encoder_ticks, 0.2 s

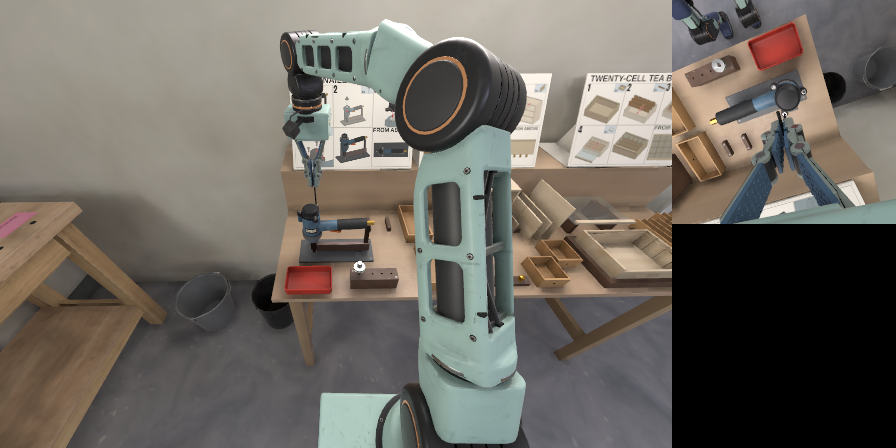R joints 0 34 36 68 -20 85 37, 549 205 1108, -1 -1 -100, 6 100 -1, 3. Torso joints 332. Base. Camera 1 136 1472, 72 1 -70, 2 -100 0
2043,2433,2461,2818,1825,3014,2474,3,332,0,0,2048

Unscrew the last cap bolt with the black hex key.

2080,2445,2519,2826,1794,3013,2167,0,332,0,0,2048
